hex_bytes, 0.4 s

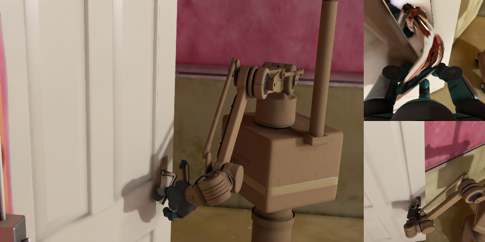R -22 735 1570, -61 49 62, 74 63 23, 31, tips 0 -30 121, 21 12 119, -21 12 119. Camera 1537, 1 29 96, 100 -3 0

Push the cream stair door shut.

80D7E683980A7E27FDC3D8008307ED800800800800800800
